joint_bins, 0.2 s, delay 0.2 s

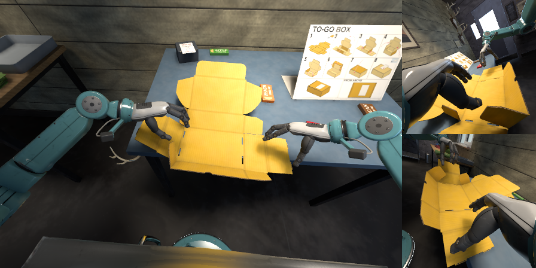R joints 21 48 -11 107 88 -73 -20, 432 -236 877, -21 35 -91, 69 71 11, 96, tips 16 -12 123, 21 106 124, 4 106 125. L joints 34 44 -31 109 99 -55 -32, 447 102 932, -6 -55 -83, -43 77 -48, 56, tips 15 -11 124, 21 -82 125, 4 -83 125. Torso joints 280. Base. Head 4 54. Camera 152 5 1325, 59 4 -81, 7 -100 0

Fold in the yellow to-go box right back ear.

133 128 130 109 137 124 140 255 128 128 128 128 128 128 128 128 128 148 113 112 118 109 117 122 148 128 128 128 128 128 128 128 128 128 128 128 128 128 128 128
